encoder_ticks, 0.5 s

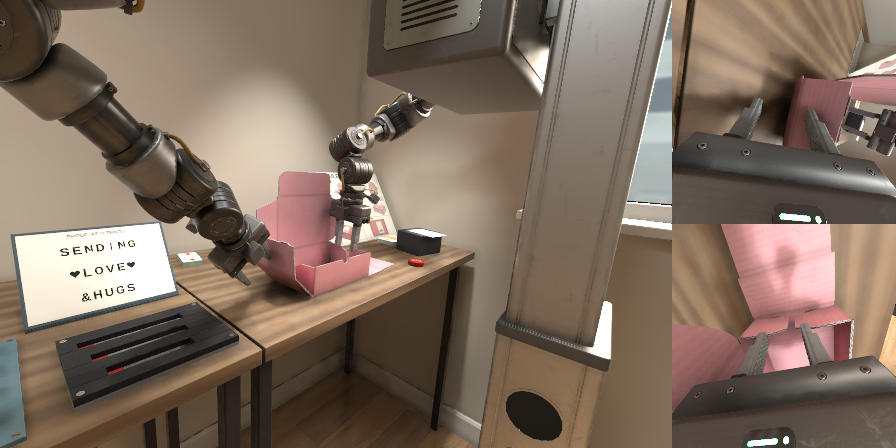R joints 66 19 -109 103 -68 -33 83, 397 -132 76, 9 0 -100, -100 0 -9, 46. L joints 49 49 -113 107 7 -18 -61, 401 168 72, 37 -61 -69, -1 -75 66, 59. Torso joints 915. Base. Camera -147 540 299, 64 -74 -19, -75 -66 5
2799,2262,806,3220,1279,1673,2987,46,2607,2604,757,3268,2133,1839,1357,59,915,0,0,2048

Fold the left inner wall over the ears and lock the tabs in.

2789,2265,802,3202,1294,1676,2963,49,2641,2551,763,3328,2091,1722,1401,60,916,0,0,2048
